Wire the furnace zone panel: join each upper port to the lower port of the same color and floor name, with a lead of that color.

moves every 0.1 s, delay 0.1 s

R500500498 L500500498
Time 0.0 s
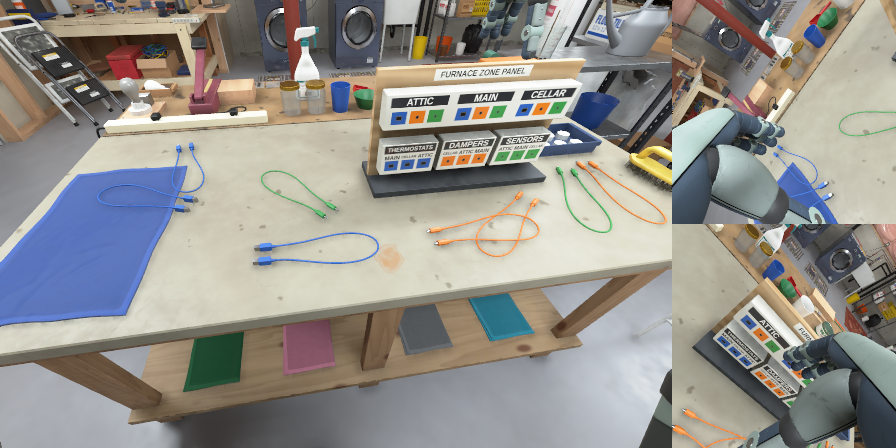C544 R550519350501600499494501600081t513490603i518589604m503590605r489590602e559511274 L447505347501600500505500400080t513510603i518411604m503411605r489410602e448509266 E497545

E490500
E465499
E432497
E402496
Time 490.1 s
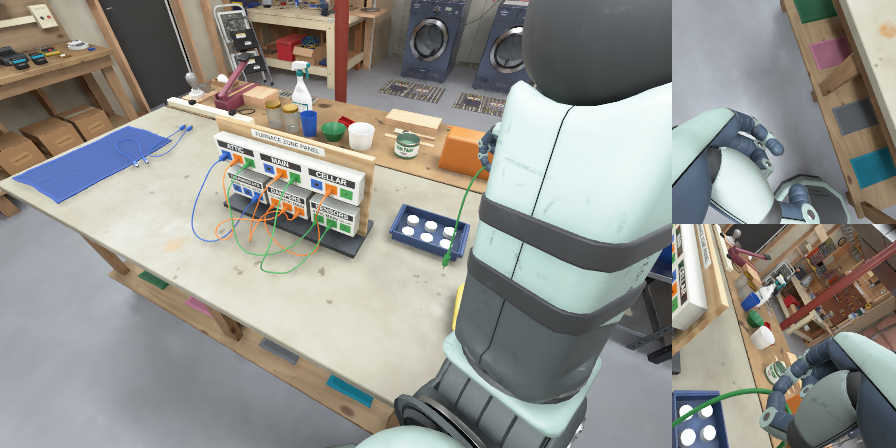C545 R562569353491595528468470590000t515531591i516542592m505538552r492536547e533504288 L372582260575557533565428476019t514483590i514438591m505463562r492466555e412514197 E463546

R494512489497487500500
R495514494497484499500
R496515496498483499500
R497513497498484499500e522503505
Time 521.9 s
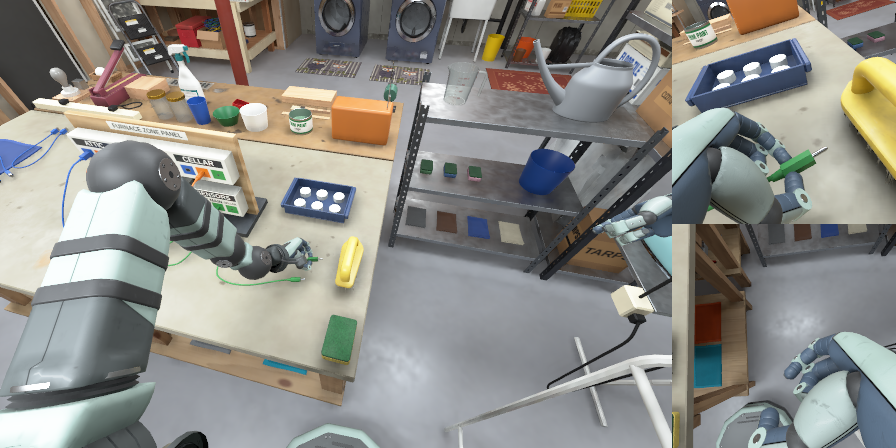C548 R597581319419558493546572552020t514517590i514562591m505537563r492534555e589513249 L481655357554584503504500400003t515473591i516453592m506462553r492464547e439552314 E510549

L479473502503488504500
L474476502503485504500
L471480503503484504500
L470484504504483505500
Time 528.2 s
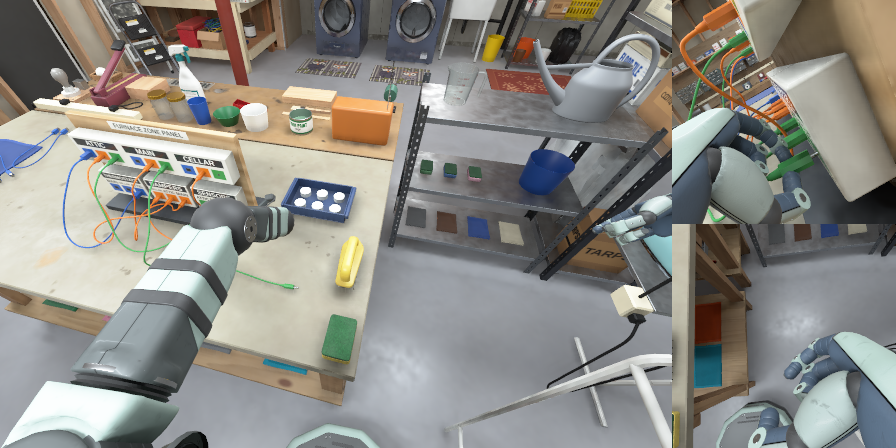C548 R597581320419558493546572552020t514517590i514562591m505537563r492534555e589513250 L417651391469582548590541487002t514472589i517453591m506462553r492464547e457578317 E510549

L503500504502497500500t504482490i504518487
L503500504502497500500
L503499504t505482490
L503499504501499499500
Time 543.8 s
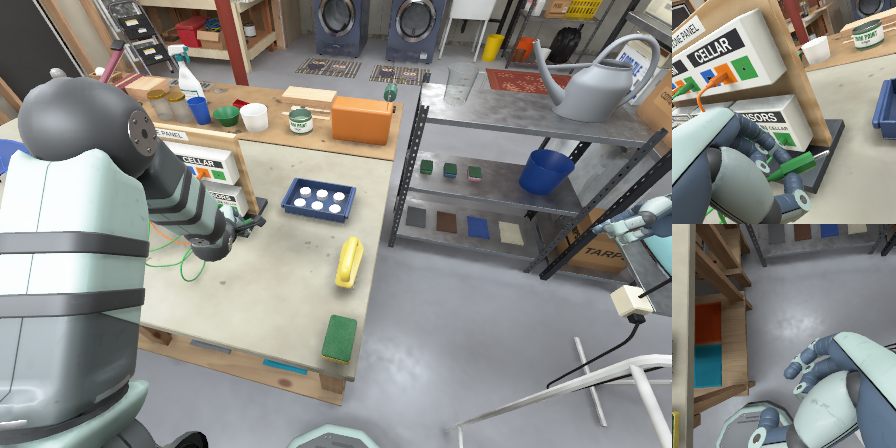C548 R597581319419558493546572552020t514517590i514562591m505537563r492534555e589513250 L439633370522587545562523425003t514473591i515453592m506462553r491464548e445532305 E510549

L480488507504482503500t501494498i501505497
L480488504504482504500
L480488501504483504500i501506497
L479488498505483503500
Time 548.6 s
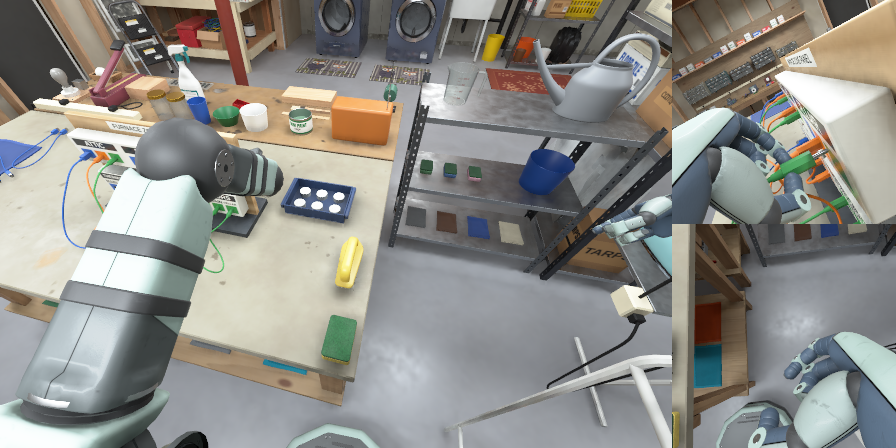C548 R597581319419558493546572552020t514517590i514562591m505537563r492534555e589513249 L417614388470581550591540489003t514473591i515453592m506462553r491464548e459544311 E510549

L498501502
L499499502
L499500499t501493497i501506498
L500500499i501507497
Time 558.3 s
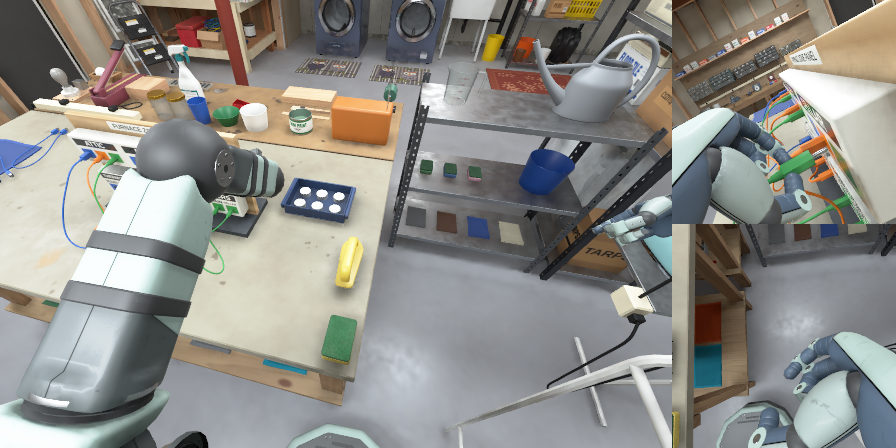C548 R597581319419558493546572552020t514517590i514562591m505537563r492534555e589513249 L417615387469581551592540493003t514474591i515453592m506462553r491464548e459545311 E510549

hold
hold
hold
hold
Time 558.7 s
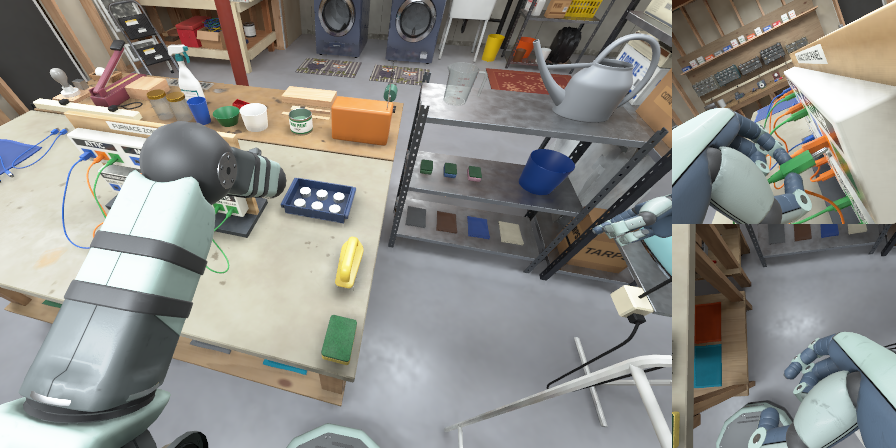C548 R597581319419558493546572552020t514517590i514562591m505537563r492534555e589513249 L416615387468580551592539495003t514474591i515453592m506462553r491464548e459545311 E510549

hold
L499500499498502501500
L499499500494506502500
L499498500494506501500
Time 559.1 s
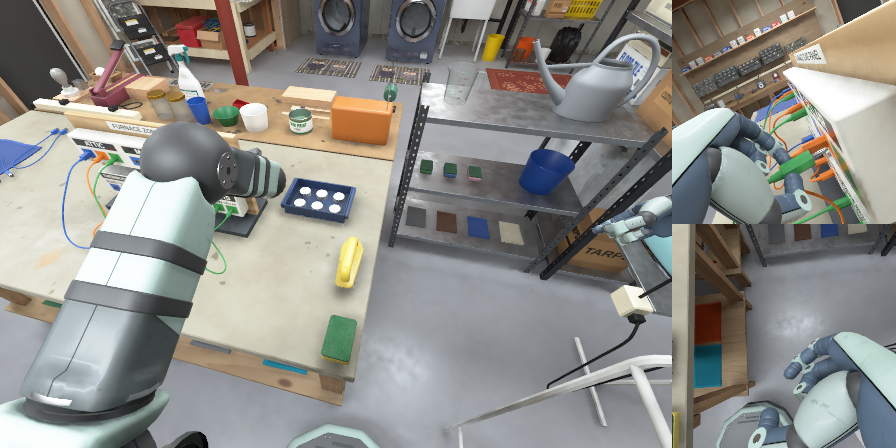C548 R597581319419558493546572552020t514517590i514562591m505537563r492534555e589513249 L416615387468580550591540494003t514474591i515453592m506462553r491464548e459545311 E510549

L500498500497503500500
L500499501
L500500502
L499501501
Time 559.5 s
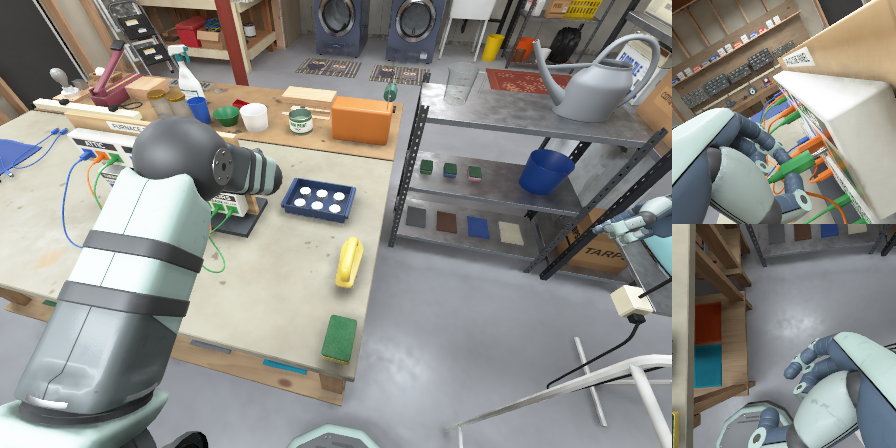C548 R597581319419558493546572552020t514517590i514562591m505537563r492534555e589513249 L417614388470583548590540486003t514474591i515453592m506462553r491464548e459544311 E510549

L498501501
L498500501
L500499502
L499500499t501493497i501506497
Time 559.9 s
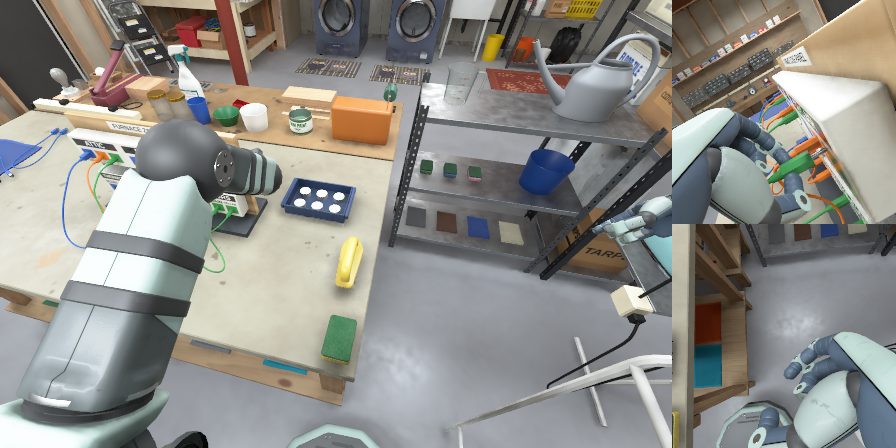C548 R597581319419558493546572552020t514517590i514562591m505537563r492534555e589513250 L416615389470583547590540486003t514474590i515453592m506462553r491464548e459545311 E510549

L500500498t501492497i501507497
Lm500500499r500500499
L499499499
hold
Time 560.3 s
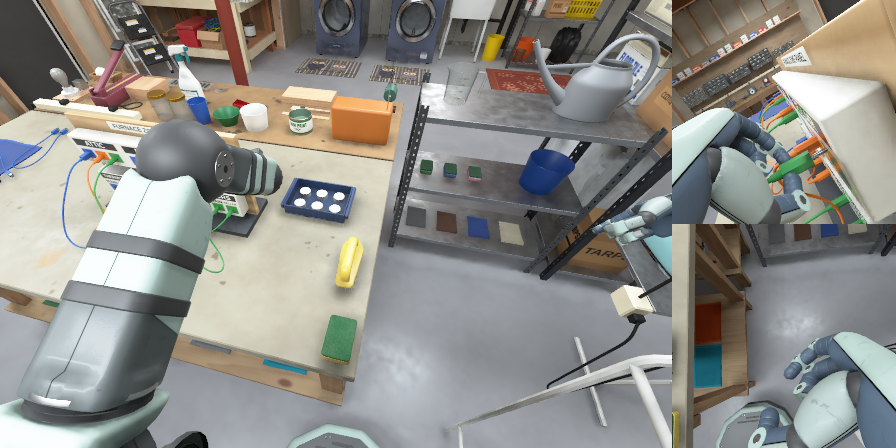C548 R597581319419558493546572552020t514517590i514562591m505537563r492534555e589513249 L417615389470583548590540486003t513473590i515453592m506462553r491464547e459545311 E510549

hold
L500500499502499500500t502494497
L500500500503498499500t502495498i501505497
L499500500502498499500m500500501
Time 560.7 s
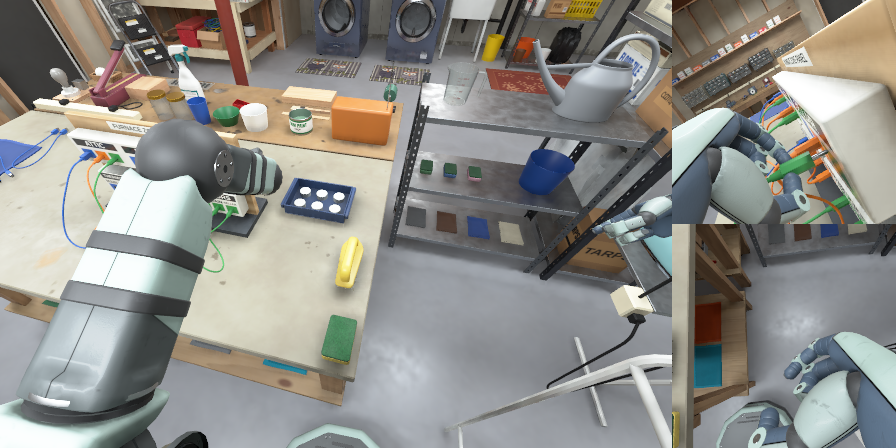C548 R597581319419558493546572552020t514517590i514562591m505537563r492534555e589513250 L417615389470582548591540487003t513473590i515453592m506462553r491464547e459545311 E510549

L498499500t501494498i501506497
L499499500t501493497i501507496
L500498500t502492497i502508496
L502497499t503491496i502509495m500500499
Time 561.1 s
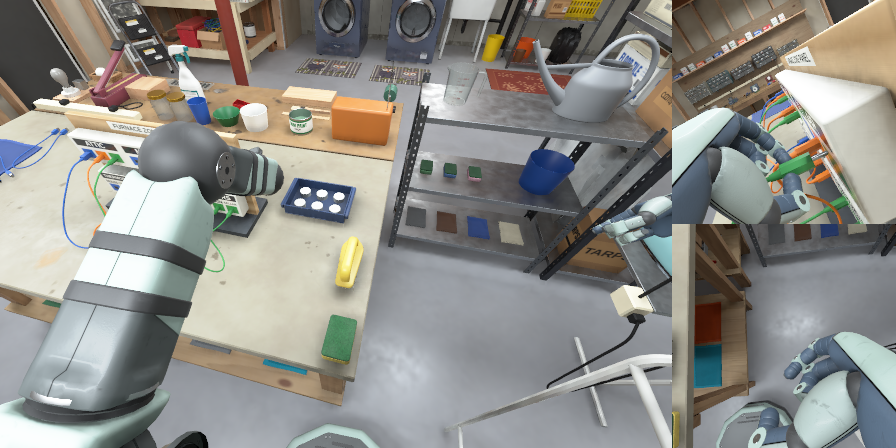C548 R597581319419558493546572552020t514517590i514562591m505537563r492534555e589513250 L417615389470582549591540489003t513473590i515453592m506462553r491464547e459545311 E510549

L502498499t503490496
L502500499t502489495i501510494
L501501500
L500502500
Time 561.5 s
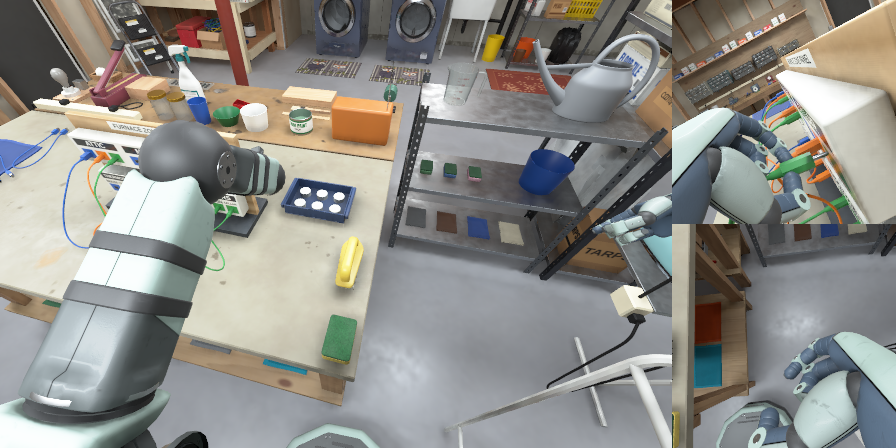C548 R597581320419558493546572552020t514517590i514562591m505537563r492534555e589513250 L418614389470582549591540490002t514473590i517453592m506462552r491464547e459545311 E510549

L498502501
L497501501
L497500501
L498499500
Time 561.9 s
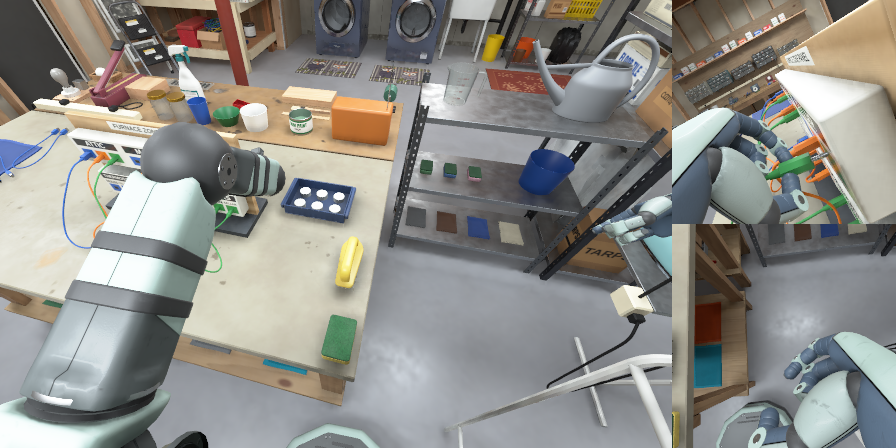C548 R597581320419558493546572552020t514517590i514562591m505537563r492534555e589513250 L417615389470582549591540489002t512472590i517453592m506463552r491464547e459546311 E510549

L500498500
hold
Lt505490495
hold
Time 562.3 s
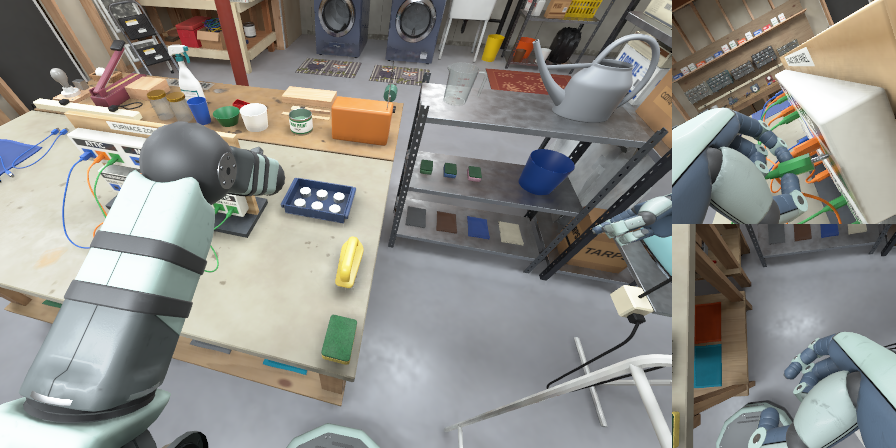C548 R597581320419558493546572552020t514517590i514562591m505537563r492534555e589513250 L417615389470582549591540489002t512472590i517453592m506463552r491464547e459545311 E510549

hold
hold
L500499502
L500499504
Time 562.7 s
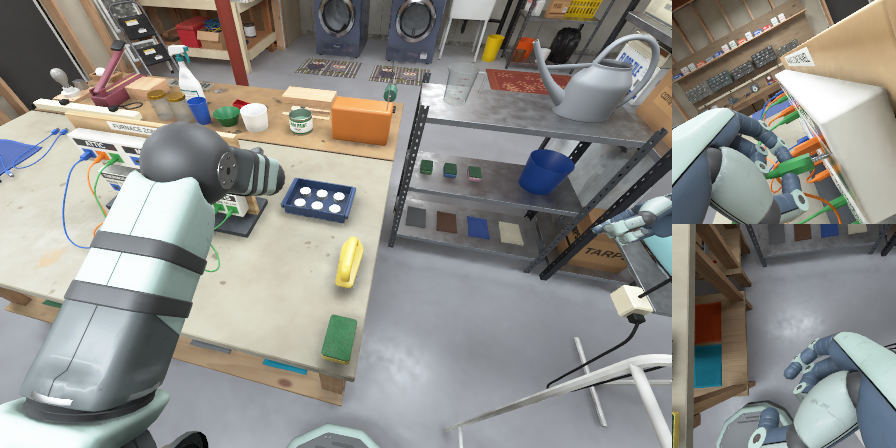C548 R597581320419558493546572552020t514517590i514562591m505537563r492534555e589513250 L417615389470582549591540489002t513472590i517453592m506463552r491464547e459545311 E510549

L500499505
L499500499
hold
L500500499
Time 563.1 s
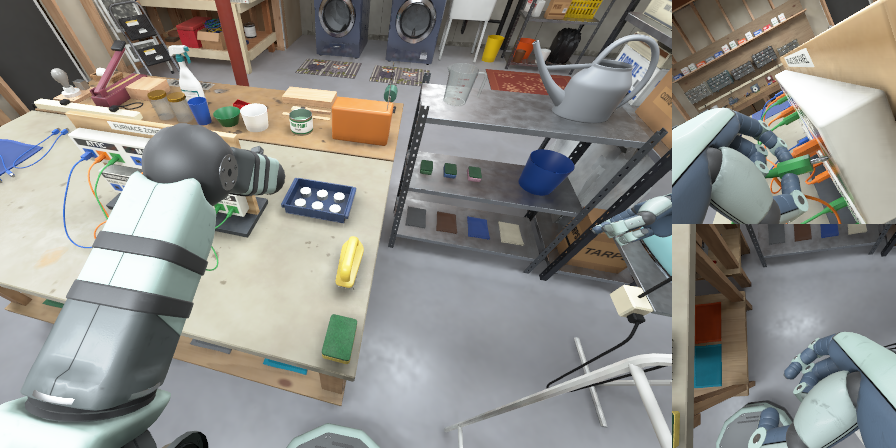C548 R597581320419558493546572552020t514517590i514562591m505537563r492534555e589513250 L417615390470582549591540489002t513472590i517453592m506463552r491464547e459546312 E510549

hold
hold
hold
hold
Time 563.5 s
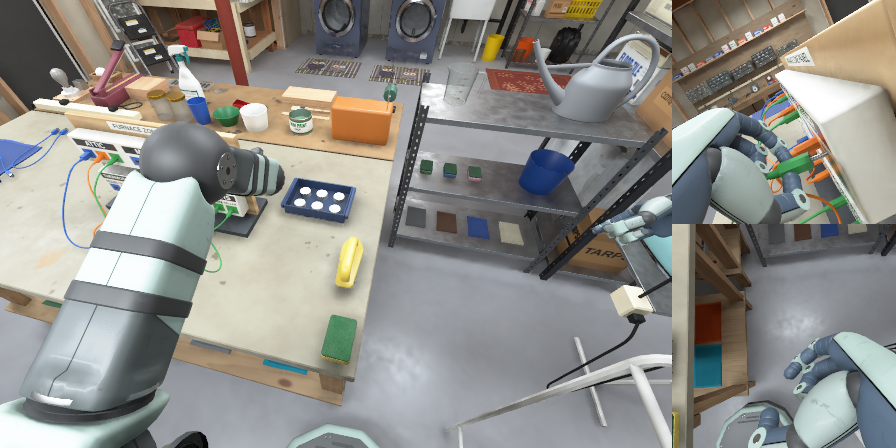C548 R597581320419558493546572552020t514517590i514562591m505537563r492534555e589513250 L417615389470582549591540489002t514472590i517453592m506463552r491464547e459545311 E510549

hold
hold
hold
L498499495501500500500
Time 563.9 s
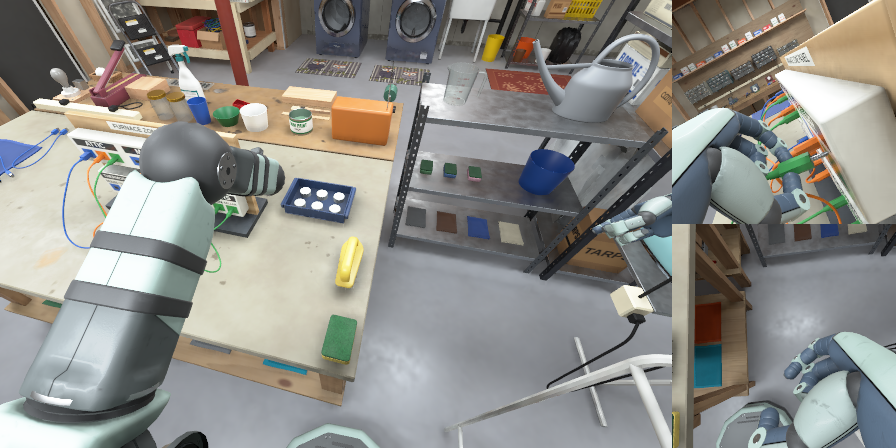C548 R597581320419558493546572552020t514517590i514562591m505537563r492534555e589513250 L417615389470582549591540489002t514472590i517453592m506463552r491464547e459545311 E510549

L497499490501499500500
L495499487500497500500t503491496i500509495
L495499485500495499500t502494498i500506497
L495500484501494499500t501495499i500505498
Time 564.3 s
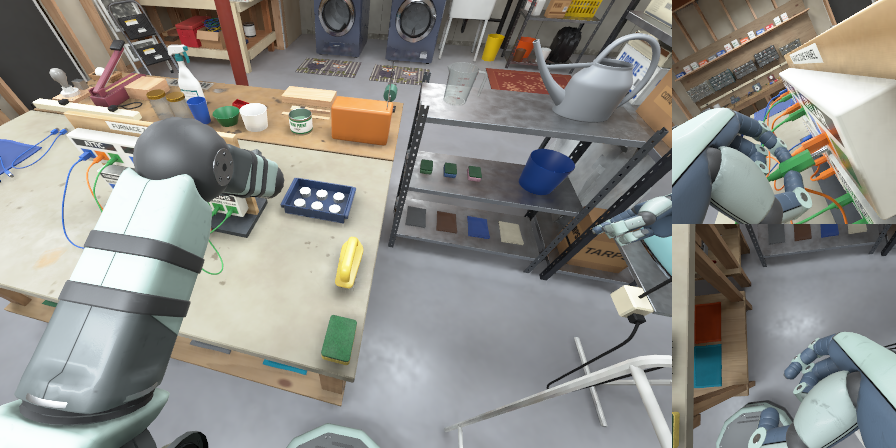C548 R597581319419558493546572552020t514517590i514562591m505537563r492534555e589513249 L416615386469581549591540491002t515473590i516453592m506463552r491464547e459544310 E510549

L496500484501494500500i501505498m500500501
L496500485500494500500r500500501
L496500486500494499500
L497499491
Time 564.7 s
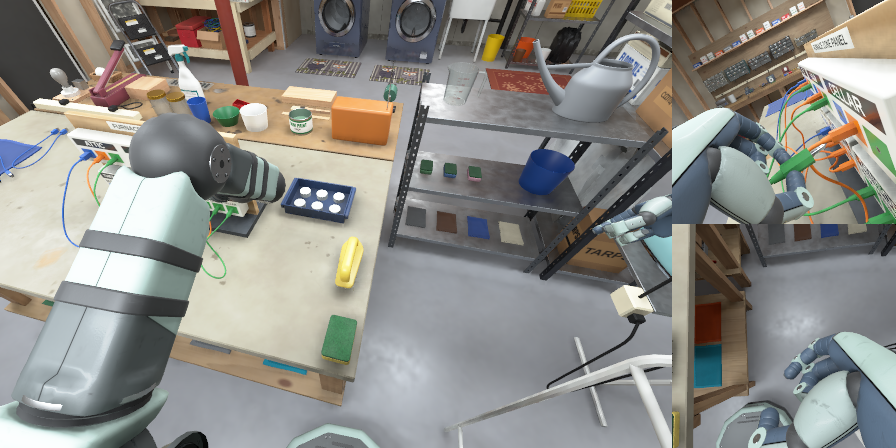C548 R597581319419558493546572552020t514517590i514562591m505537563r492534555e589513249 L415615379465581547592539500003t516473591i515453593m506463553r491464547e459542310 E510549

L498499496
hold
hold
L499500499
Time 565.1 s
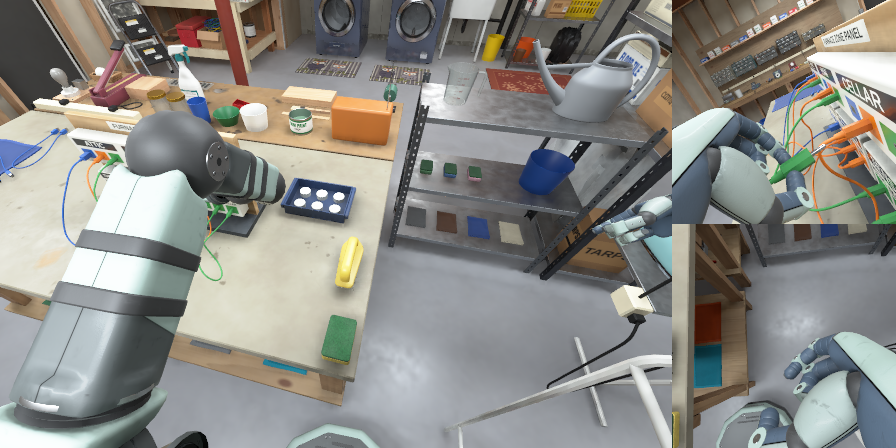C548 R597581319419558493546572552020t514517590i514562591m505537563r492534555e589513249 L414615377465581546592539503003t516473591i515453593m506463553r491464548e458542310 E510549

hold
hold
hold
Lt499494497i501506497
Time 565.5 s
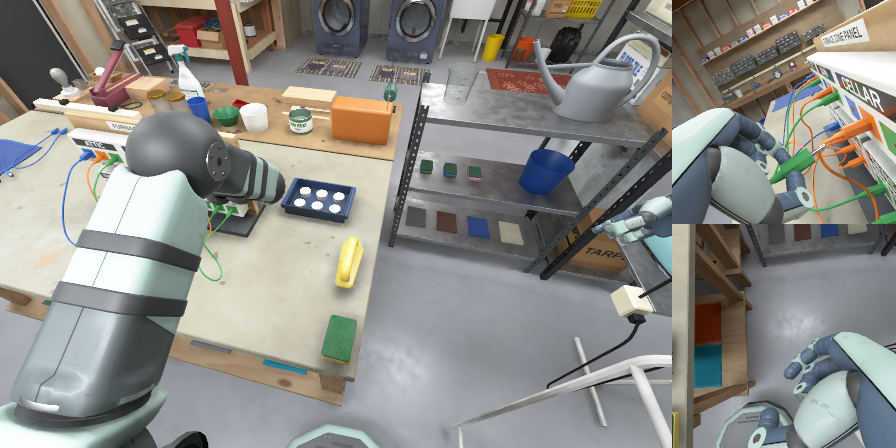C548 R597581319419558493546572552020t514517590i514562591m505537563r492534555e589513249 L414615377464581546592539503003t516473591i515453593m506463553r491464548e458542310 E510549

hold
hold
hold
hold
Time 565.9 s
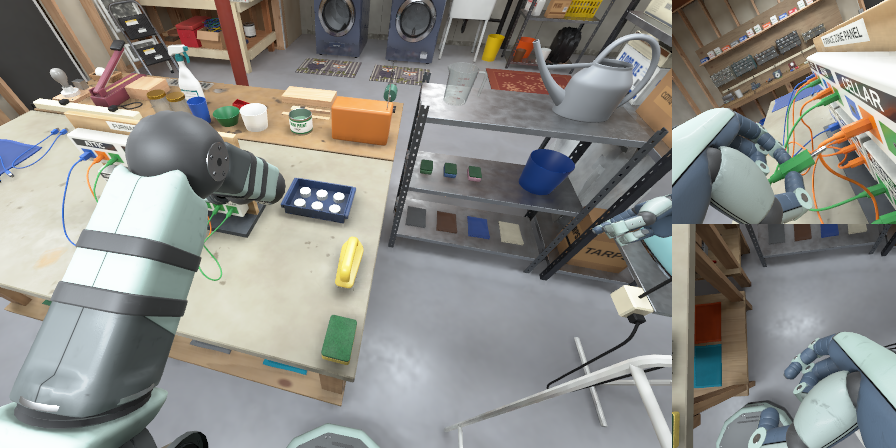C548 R597581319419558493546572552020t514517590i514562591m505537563r492534555e589513249 L414615377464581546592539503003t515473591i515453593m506463553r491464548e458542310 E510549

L500503503498506501500
L501507507495511502500
L501508508494513502500
L501507507494513502500
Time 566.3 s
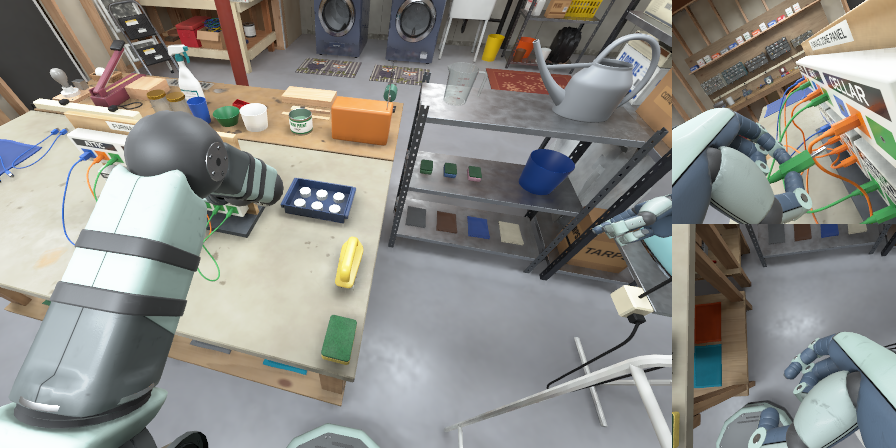C548 R597581319419558493546572552020t514517590i514562591m505537563r492534555e589513249 L415616379467583546591540494003t515473590i515453593m506463553r491464548e458542310 E510549

L500504504497508501500
L500501501499503500500
hold
hold
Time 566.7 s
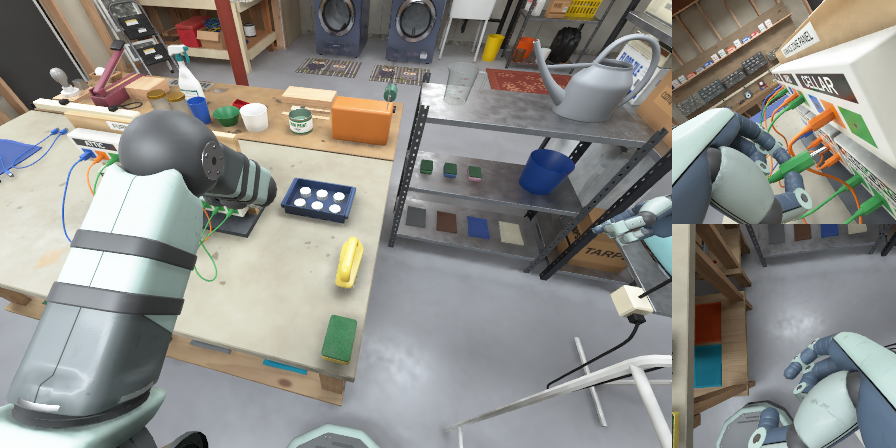C548 R597581319419558493546572552020t514517590i514562591m505537563r492534555e589513249 L416619382471585545589541480003t515473590i515453593m506463553r491464548e457541310 E510549

hold
hold
L499499501501499499500
L500499503502497499500
L500500504502497499500
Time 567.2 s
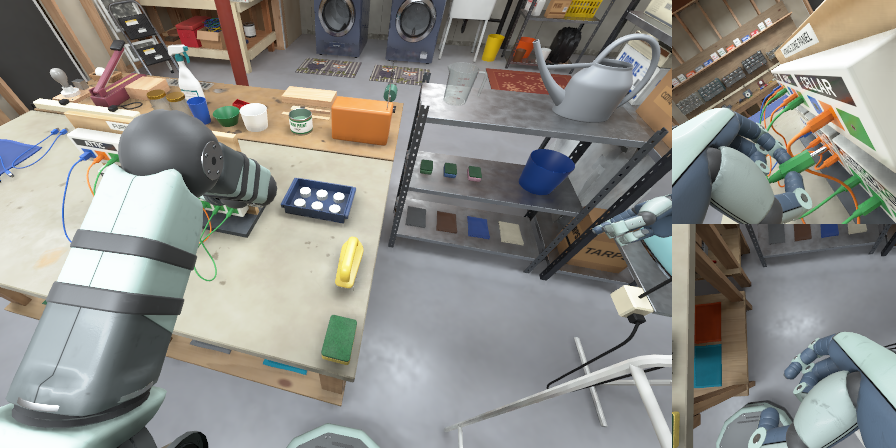C548 R597581319419558493546572552020t514517590i514562591m505537563r492534555e589513249 L416618382471584545590540481003t515473590i515453593m506463553r491464548e457541310 E510549

L501500504502498500500
L501499504502498500500
L500499504
L500499504t499495498
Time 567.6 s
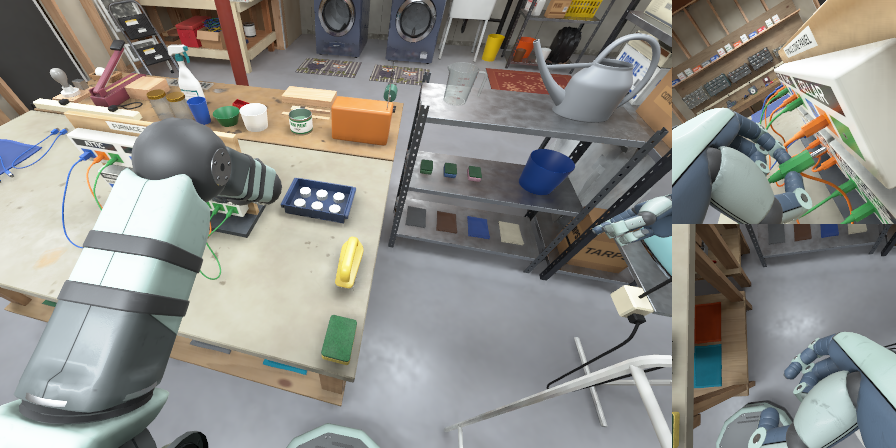C548 R597581319419558493546572552020t514517590i514562591m505537563r492534555e589513249 L416619384470583546590541486003t515473590i515453593m506463553r491464548e458544311 E510549

L500499504
L500499504
L501499504
L501499503
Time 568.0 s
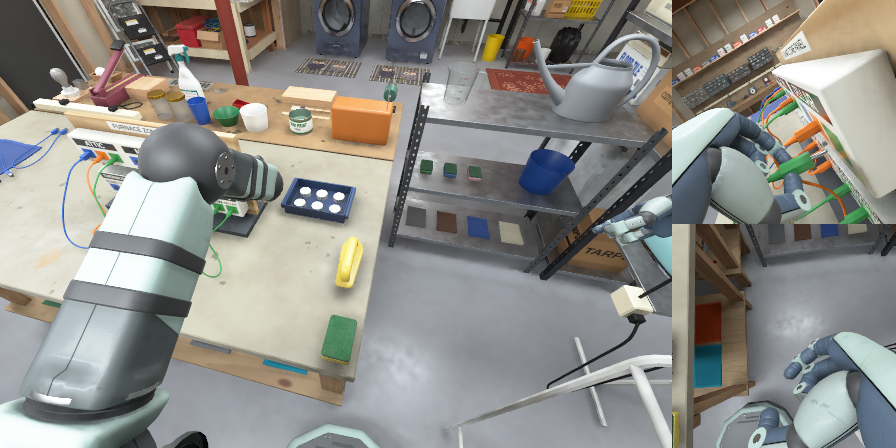C548 R597581319419558493546572552020t514517590i514562591m505537563r492534555e589513249 L417618387470583547590541486003t514473590i515453593m506463553r491464548e458546311 E510549

L501499502
L500499501
L499500500
L498500501
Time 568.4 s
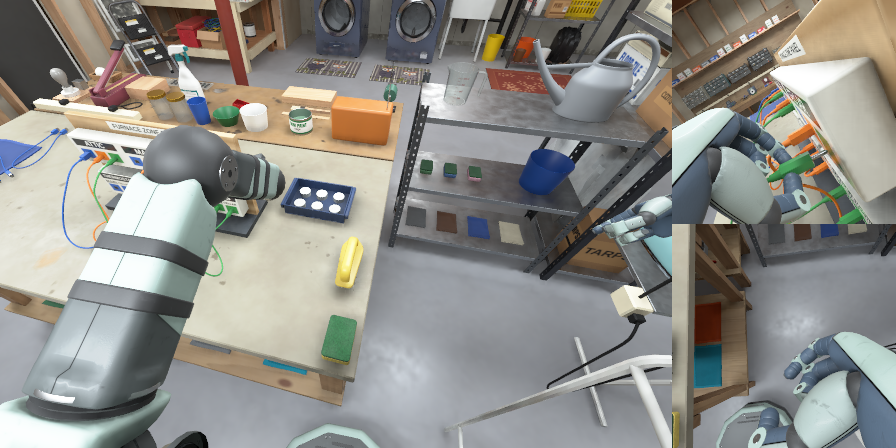C548 R597581319419558493546572552020t514517590i514562591m505537563r492534555e589513249 L417618388470583547590541486003t514473590i515453593m506463553r491464548e459547312 E510549

L497500501
L498500501
L500499502
L501499503
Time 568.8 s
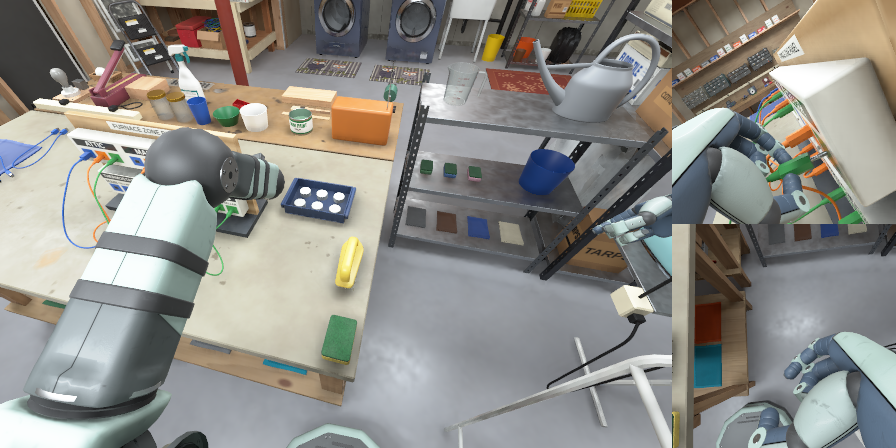C548 R597581319419558493546572552020t514517590i514562591m505537563r492534555e589513250 L417618389470583546590541486003t513473590i515453593m506463553r491464548e459548312 E510549

L499500498t502494498i501507496
L500501498
Lr500500499
Lm500500499
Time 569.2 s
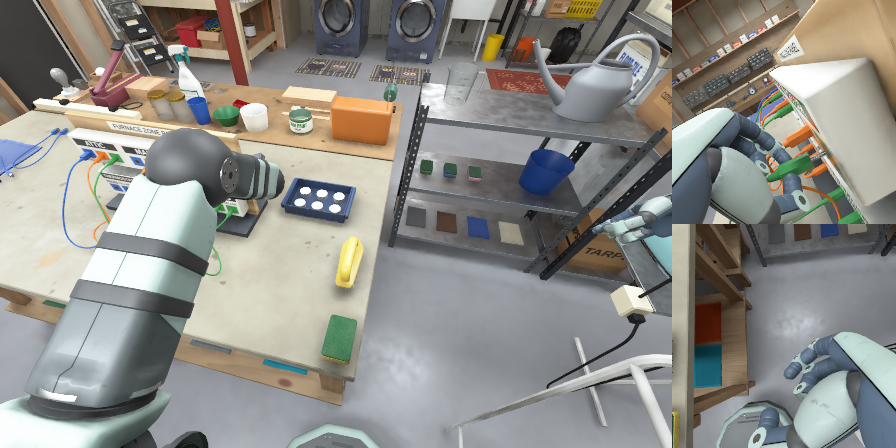C548 R597581320419558493546572552020t514517590i514562591m505537563r492534555e589513250 L417619389470583547590541486003t513473590i515453592m506463553r491464548e459548312 E510549

hold
hold
L499499496t502492497i502508495
L499499494t502491496i502509494
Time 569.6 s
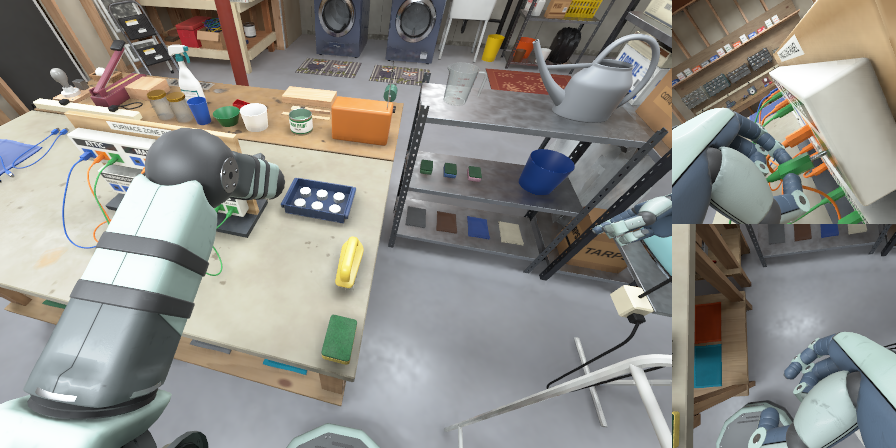C548 R597581319419558493546572552020t514517590i514562591m505537563r492534555e589513250 L417619389470583547590541486003t513473590i515453592m506463552r491464547e459548312 E510549

L499499495501495499500t501494498i501506497
L500498497502490499500t501495498
Lm500500501
L500500498500498500500r500500501
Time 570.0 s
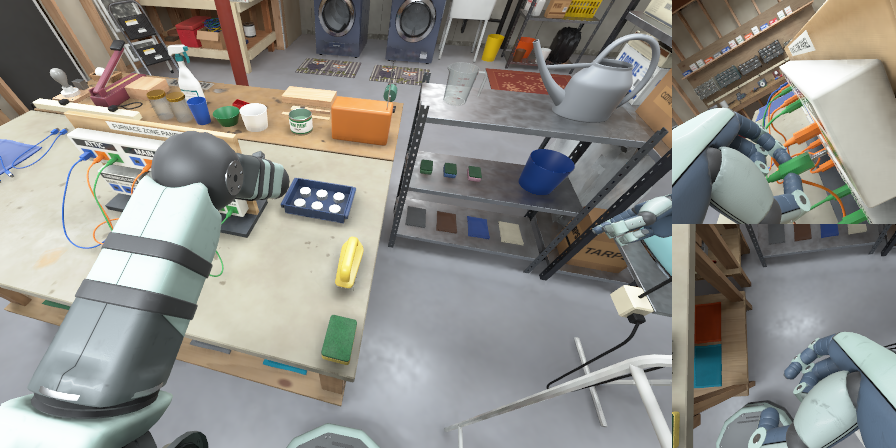C548 R597581319419558493546572552020t514517590i514562591m505537563r492534555e589513249 L417618388467583545592540494003t513473591i515453592m506463552r491464547e460549312 E510549

L499499498
hold
hold
hold
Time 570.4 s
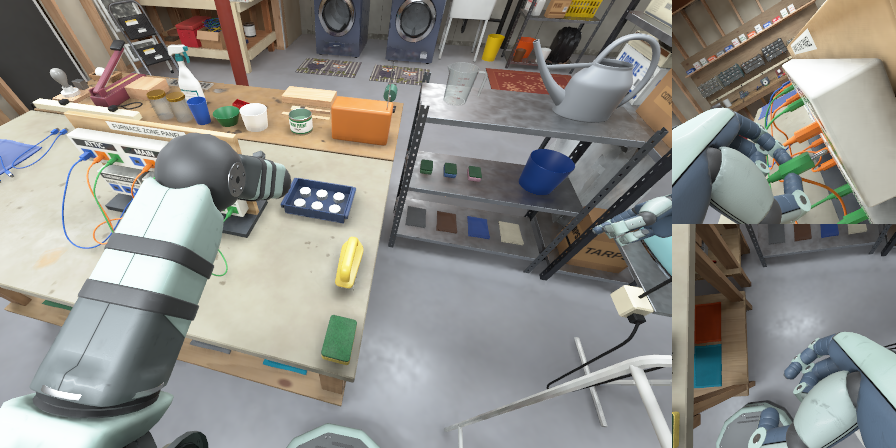C548 R597581319419558493546572552020t514517590i514562591m505537563r492534555e589513249 L417618387467583545592540495003t513473591i515453592m506463553r491464548e460549312 E510549

hold
hold
L498500499501502500500
L498500500
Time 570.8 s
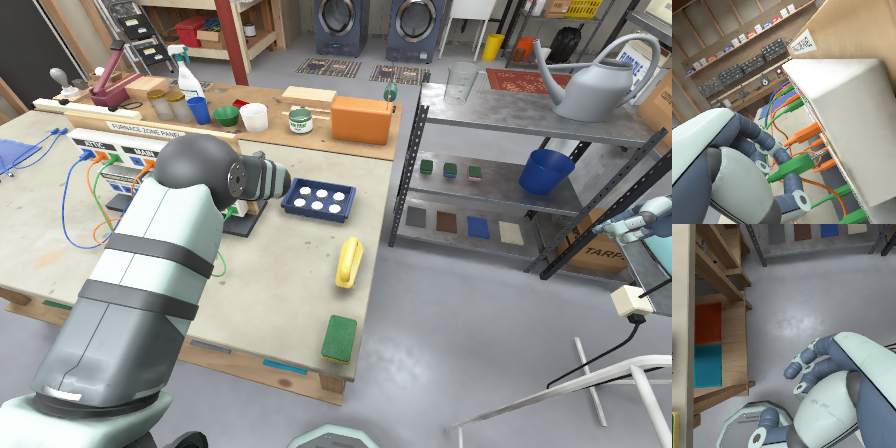C548 R597581319419558493546572552020t514517590i514562591m505537563r492534555e589513249 L417618387467583545591540494003t513473591i515453592m506463553r491464548e460549312 E510549

L499499500
L500499501
L500499501
L499500501
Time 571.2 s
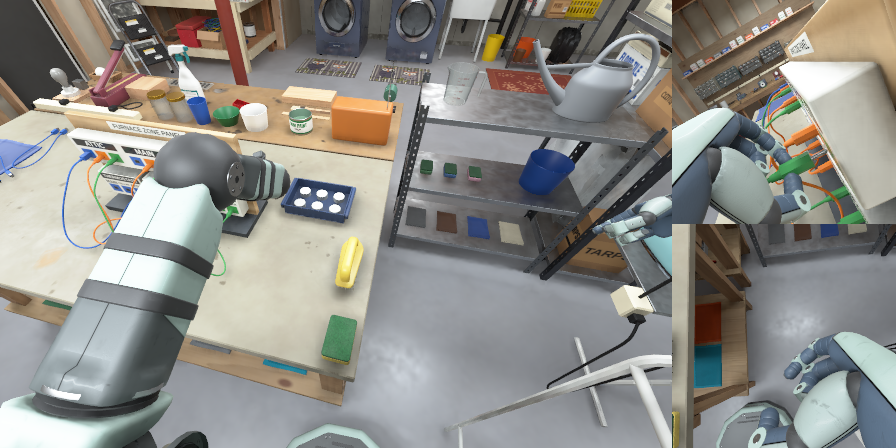C548 R597581319419558493546572552020t514517590i514562591m505537563r492534555e589513249 L417618388467582546591540493003t513473591i515453592m506463553r491464548e460549312 E510549

L498501501
L498500502
L499500502t502493497
L499500499t502492497i501507496
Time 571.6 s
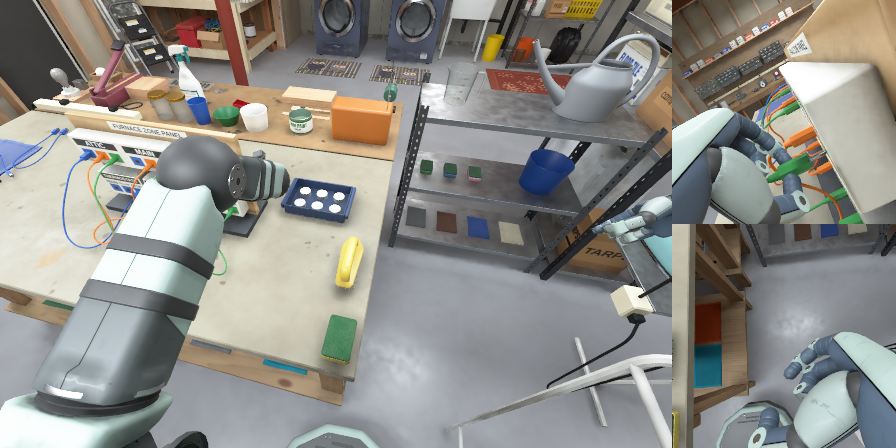C548 R597581319419558493546572552020t514517590i514562591m505537563r492534555e589513250 L417618389467582546591540493003t513473590i515453592m506463553r491464548e460550313 E510549

Li502508496r500500499
L500499499m500500499
hold
hold
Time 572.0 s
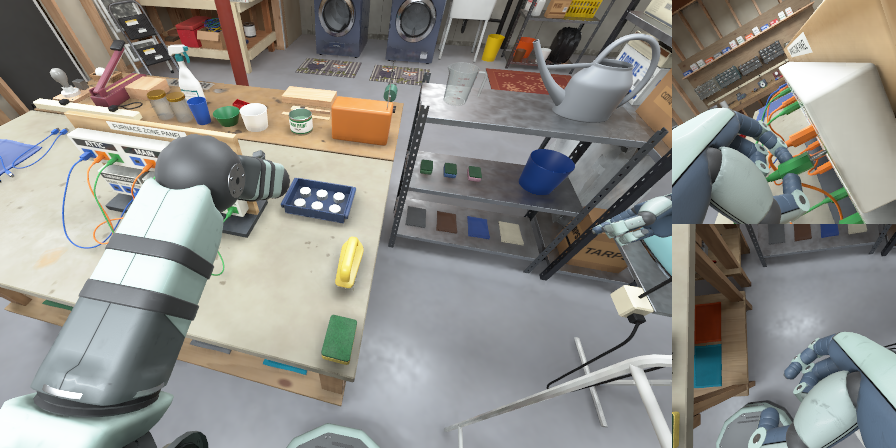C548 R597581319419558493546572552020t514517590i514562591m505537563r492534555e589513250 L417618389467582546591540493002t513473590i517453592m506463553r491464547e460550313 E510549

hold
Lt503492496i500509495
Lt503491496
Lt503490496i501510494
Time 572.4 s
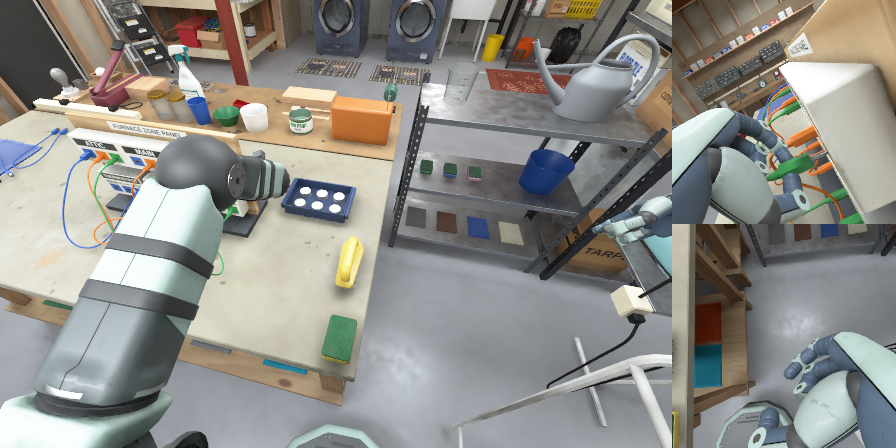C548 R597581319419558493546572552020t514517590i514562591m505537563r492534555e589513250 L417618389467582546591540493002t514473590i516453592m506463552r491464547e460550313 E510549

hold
L499501500500497500500
L499502501500494500500
L499501501500495500500
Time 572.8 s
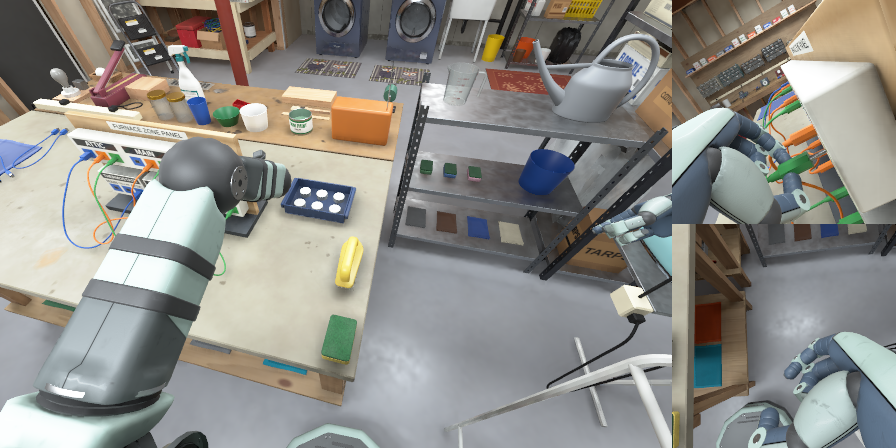C548 R597581320419558493546572552020t514517590i514562591m505537563r492534555e589513250 L417619389466583545592540496002t514473590i515453592m506463552r491464547e460551313 E510549

hold
L500498500
L500497500
L501497500
